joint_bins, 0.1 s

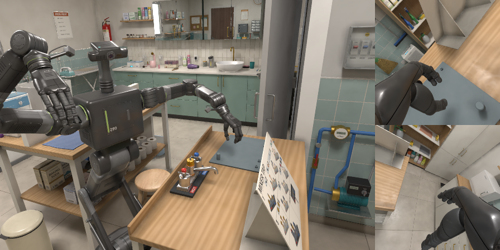R joints 140 65 -84 100 -82 105 -144, 367 -341 465, 0 0 -100, 100 0 0, 96, tips 15 -12 123, 21 106 124, 4 106 125, -13 107 122, -28 104 102. L joints 102 92 -104 114 73 -49 27, 425 435 122, 6 -3 -100, -100 2 -6, 38, tips 15 -20 125, 24 -73 125, 7 -74 125, -10 -40 66, -22 -39 59. Torso joints 327. Base. Camera 1116 -592 703, -65 66 -37, 72 69 -4

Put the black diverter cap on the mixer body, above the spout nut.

128 128 128 128 128 128 128 255 128 128 128 128 128 128 128 128 128 128 128 128 128 128 128 125 127 130 115 130 129 125 102 128 128 128 128 128 128 128 128 128 128 128 128 128 128 128 128 128 128 128
